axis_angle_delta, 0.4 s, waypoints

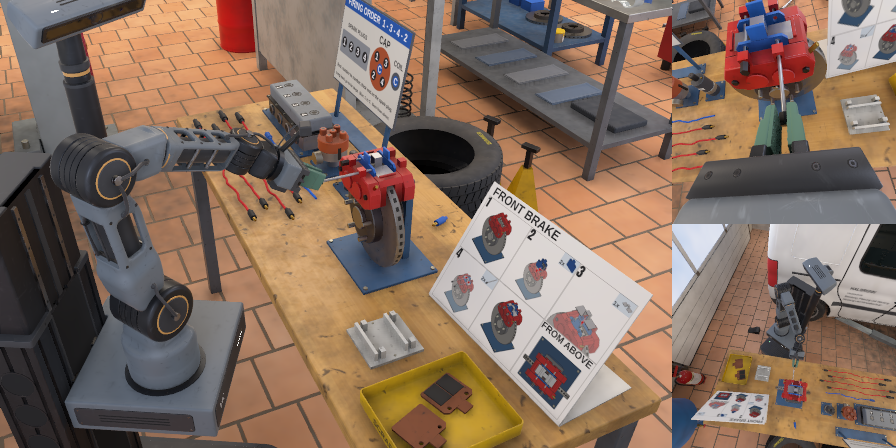R 334 309 291, 74 40 -54, 48 -88 0, 11. Base. Camera 477 -884 1034, -7 81 -58, 100 8 -1

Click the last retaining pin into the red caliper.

position: 3.3 1.9 0.1; rotation: -0.92 -0.33 0.21 0.1; gripper: 0.0
base: 0.0 0.0 0.0
